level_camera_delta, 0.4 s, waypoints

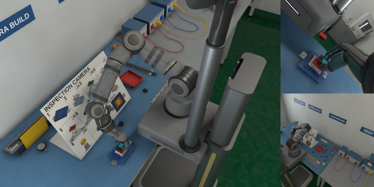R -81 1022 614, 0 100 0, 87 0 -50, 19, tips 11 22 104, 17 53 105, 3 54 105. Base. Camera 1092, 0 75 67, 100 0 0

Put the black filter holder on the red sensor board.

R501520502500498500485t501519494i500489496m500493498
